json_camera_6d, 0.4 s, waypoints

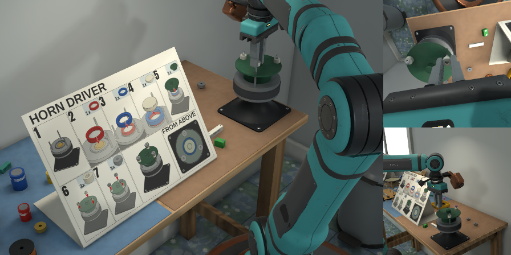R 171 -176 1330, 0 82 57, -62 45 -64, 17. Base. Camera 818, 0 -82 -58
{"arm": {"position": [0.171, -0.176, 1.330], "rotation": [0.785, 0.354, -0.508, -0.619, 0.453, -0.642], "gripper": 0.017}, "base": [0.000, 0.000, 0.000]}

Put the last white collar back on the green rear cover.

{"arm": {"position": [0.171, -0.163, 1.339], "rotation": [0.785, 0.356, -0.507, -0.619, 0.453, -0.642], "gripper": 0.009}, "base": [0.000, -0.001, 0.000]}
